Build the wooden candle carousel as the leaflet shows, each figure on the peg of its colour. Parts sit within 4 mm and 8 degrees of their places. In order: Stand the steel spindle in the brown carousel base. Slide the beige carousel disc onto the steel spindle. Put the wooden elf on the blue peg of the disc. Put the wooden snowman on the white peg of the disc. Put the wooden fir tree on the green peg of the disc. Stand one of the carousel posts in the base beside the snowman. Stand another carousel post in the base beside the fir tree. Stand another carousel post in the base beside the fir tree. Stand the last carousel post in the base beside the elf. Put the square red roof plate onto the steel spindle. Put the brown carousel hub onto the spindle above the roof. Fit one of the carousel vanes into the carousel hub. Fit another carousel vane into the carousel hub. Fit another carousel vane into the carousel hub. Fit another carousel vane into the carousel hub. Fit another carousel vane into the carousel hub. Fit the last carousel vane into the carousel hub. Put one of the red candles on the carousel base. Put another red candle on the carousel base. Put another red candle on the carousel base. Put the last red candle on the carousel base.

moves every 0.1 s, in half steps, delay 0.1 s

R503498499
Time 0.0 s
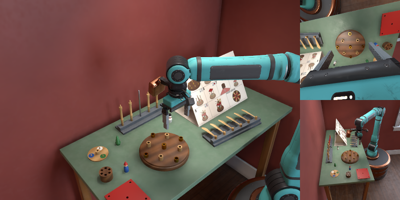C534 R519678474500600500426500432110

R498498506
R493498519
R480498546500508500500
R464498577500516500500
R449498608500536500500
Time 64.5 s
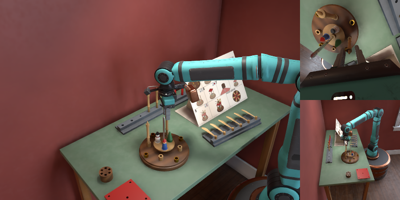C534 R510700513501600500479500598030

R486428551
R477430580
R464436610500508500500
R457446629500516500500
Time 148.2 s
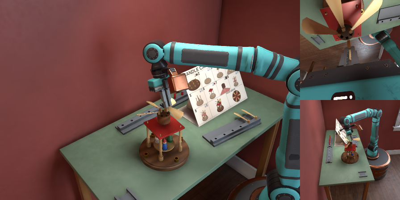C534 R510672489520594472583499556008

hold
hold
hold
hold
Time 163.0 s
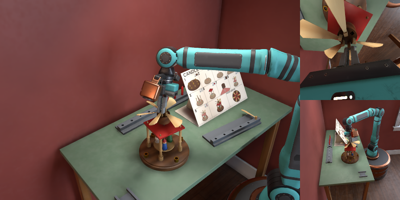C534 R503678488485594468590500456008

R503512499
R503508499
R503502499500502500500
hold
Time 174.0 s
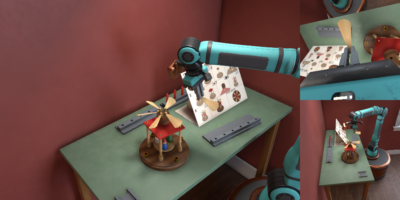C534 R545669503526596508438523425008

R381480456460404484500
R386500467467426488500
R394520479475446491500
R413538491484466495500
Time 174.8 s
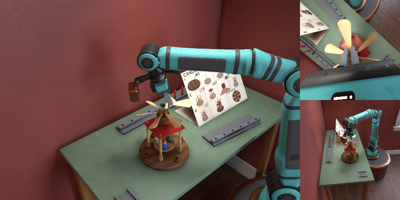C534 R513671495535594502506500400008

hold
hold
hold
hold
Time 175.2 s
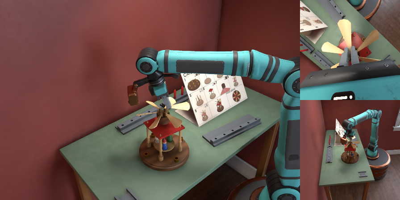C534 R512674495535594502507500400008

hold
hold
R504496500
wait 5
R503504499
R506510499
R506514499
R506512499
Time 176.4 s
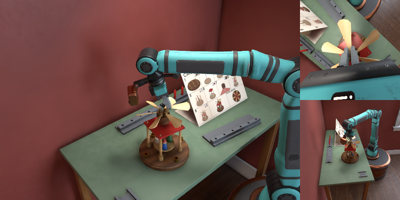C534 R513675495535594503507500400008

R503508499
hold
hold
hold
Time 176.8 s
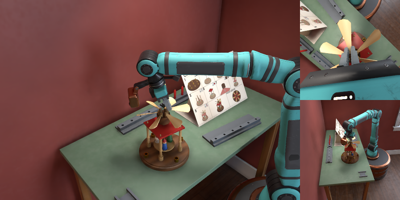C534 R513677495535594503507500400008

hold
R504504500500502500500
R507512500500504500500
R507516500
R506514499501504498500
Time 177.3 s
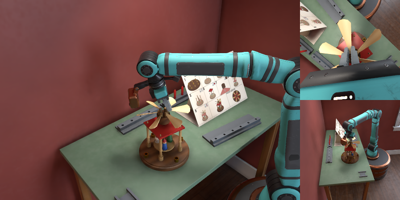C534 R513678495535594502505500400008

R506508499
hold
hold
hold
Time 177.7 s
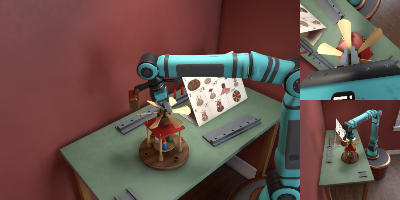C534 R513680495536593502504501400008

R502498501499500502510
R502498501499500502505
hold
R503498499500500500500
R503494499
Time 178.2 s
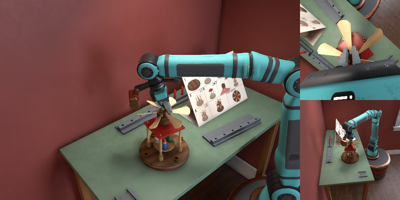C534 R513680495535594502504500400013

R503484499
R504468500
R511444505501500506500
R524424511502500511500
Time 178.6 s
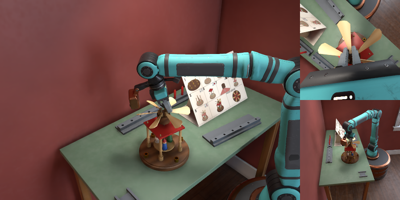C534 R513679495535594502504500400013

R537410524506498516500
R550408540508494517500
R564412567510486514500
R576420597513478509500
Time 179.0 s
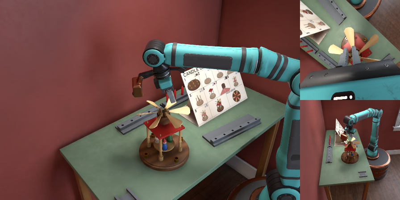C534 R517666498529596504505503400013

R585430622517470499500
R590438637520466491503
R590444644520464484500
R591448647520464480504
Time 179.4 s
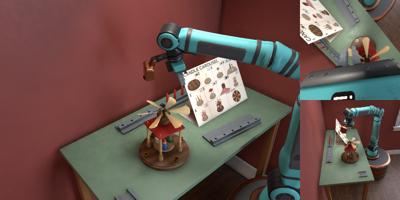C534 R529655514525596515518511402015

R591452650517466473500
R591460650515468469504
R589468653511472462500
R588478655507474457503
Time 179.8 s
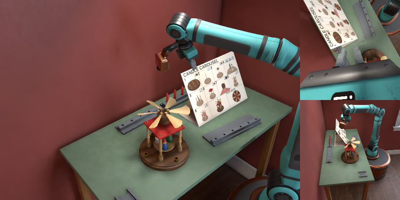C534 R543648537532590529538516409023

R584494654503474452500
R578510653496476447503
R568532649489474440500
R559552645482474436500
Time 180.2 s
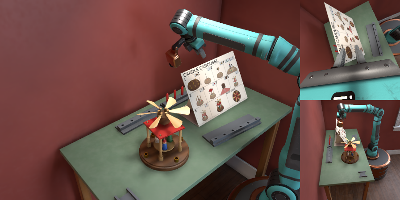C534 R556646561548580536553506415029

R544576638474474430500
R535592627470476433500
R526600614470484440500
R522598602472490451500
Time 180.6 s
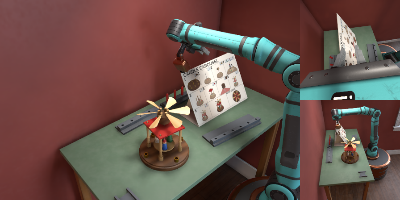C534 R564656583568564535561476424029

R525584583478498464500
R527570565484502477500
R528548542492504487500
R527530525
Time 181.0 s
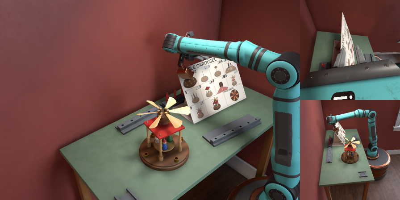C534 R568670598580552530556453432029

R517516511
R511508505501502498500
hold
hold
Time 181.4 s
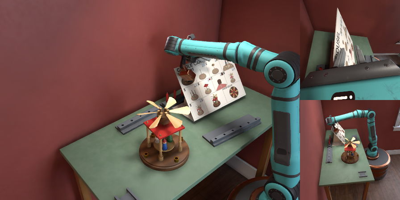C534 R571673601581551528554450433029

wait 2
R505496496
R507496493
R509494489
R510492488
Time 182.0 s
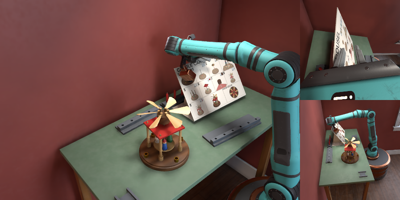C534 R571674601581551528554450433029

R510490488
R510490488
R510490485
R510490485
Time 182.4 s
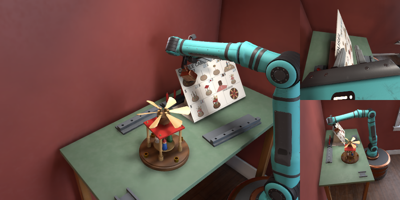C534 R573673599582550528554450432029

R510486485
R511480486
R511466483
R512456482
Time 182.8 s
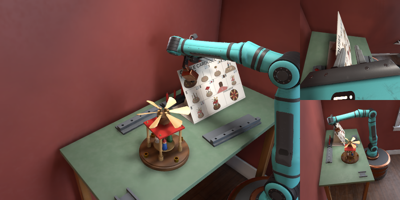C534 R574671597582550528554450432029

R512456482
R510464485
R507478490
R503488495
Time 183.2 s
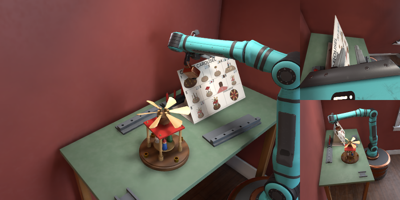C534 R575665594582550528554450432029

hold
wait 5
R502498497
hold
hold
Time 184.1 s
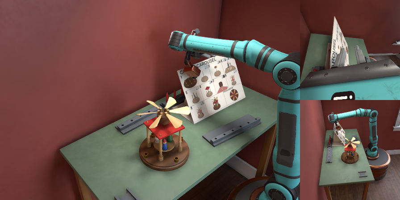C534 R576664594582550528553450432029

R512490500
R524480506504504500500
R552462515517512506500
R579444522533524515500
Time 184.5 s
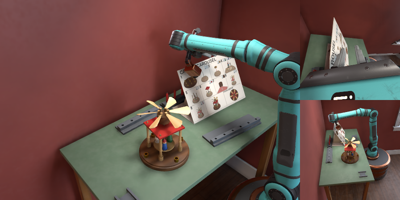C534 R577662594582550528553451431029

R599430528559542524500
R608424532581558533500
R606426535596570536500
R597434541600574536500
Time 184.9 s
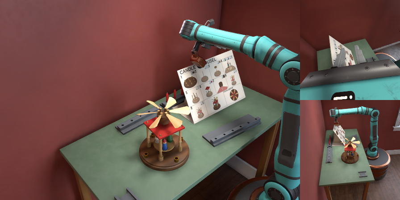C534 R592652599581552525539482410029

R583444552599574535500
R567460565594572532500
R541482584595572530500
R513506594596576529500
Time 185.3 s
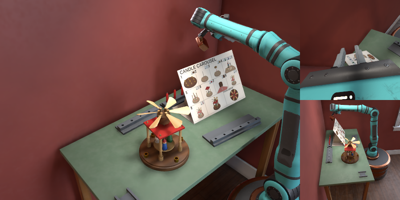C534 R605644607580556520498537407029

R480530594597578530500
R453546579599580528500
R432558549597582527500
R417562518598584525500
